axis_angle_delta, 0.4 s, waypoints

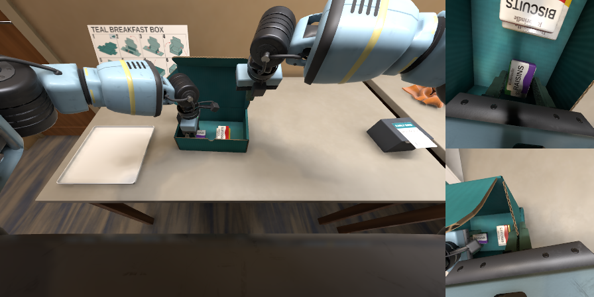R 617 -89 180, 43 2 -90, 5 -100 0, 2. L 586 108 22, 6 -1 -100, -100 5 -6, 54. Base. Head 0 55. Camera 200 0 479, 57 0 -82, 0 -100 0

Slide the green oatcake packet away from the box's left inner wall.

right position: 0.0 0.0 0.0; rotation: 0.82 -0.24 -0.53 0.2; gripper: 0.0
left position: -0.1 -0.4 0.1; gripper: 4.8
base: 0.0 0.0 0.0
